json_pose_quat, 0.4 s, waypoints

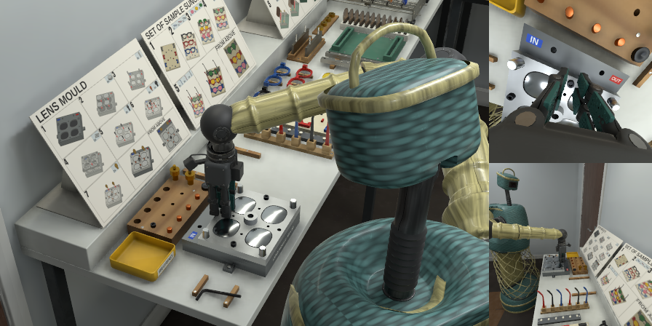R 732 -57 75, 0 0 -100, 71 -71 0, 20. Base. Camera -404 477 1115, 72 -37 -59, -47 -88 -1
{"arm": {"position": [0.732, -0.057, 0.075], "rotation": [0.001, -0.924, -0.384, 0.000], "gripper": 0.020}, "base": [0.000, 0.000, 0.000]}

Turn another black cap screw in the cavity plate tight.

{"arm": {"rotation": [0.001, -0.688, -0.725, 0.000]}, "base": [0.000, 0.000, 0.001]}
